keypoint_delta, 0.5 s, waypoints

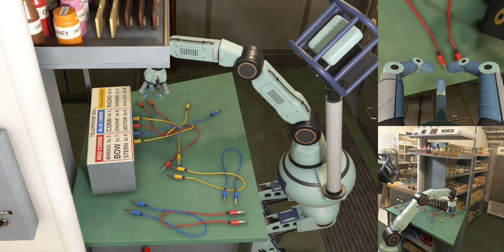R -139 1060 1431, -17 99 3, -93 -17 32, 28, tips 0 -22 133, 19 11 132, -19 11 133. Base. Camera 1112, 1 65 76, 100 -2 0

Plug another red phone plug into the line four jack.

R500551497496499502504501500i500500500m500500500 B500500500
